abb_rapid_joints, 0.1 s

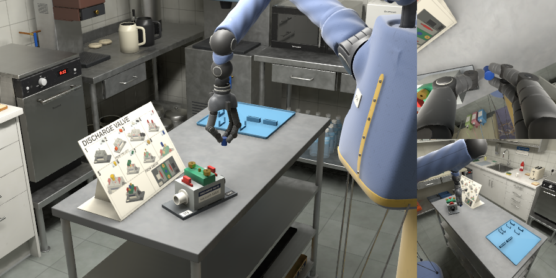R joints -29 116 13 134 -62 4 -55, 488 -478 167, -1 -1 -100, -94 -33 1, 6, tips 0 -14 175, 15 13 177, -15 15 177. Torso joints 821. Base. Camera 776 1456 1025, -11 -91 -40, -99 13 -2
MoveAbsJ [-29.3,115.7,13.2,133.7,-62.3,3.8,-55.1], vmax, fine, tool0;
g_MoveTo 5.8;
Set_thumb [0.0,-14.0,174.6];
Set_index [15.2,13.3,176.9];
Set_middle [-15.2,15.3,177.0];
Set_torso [821.5];
Set_base [0.0,0.0,0.0];

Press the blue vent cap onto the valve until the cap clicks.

MoveAbsJ [-35.1,121.6,18.8,133.5,-58.5,5.1,-52.9], vmax, fine, tool0;
g_MoveTo 0.0;
Set_thumb [0.0,20.1,154.6];
Set_index [15.2,-15.1,162.5];
Set_middle [-15.2,-16.1,160.6];
Set_base [0.0,-0.1,0.0];
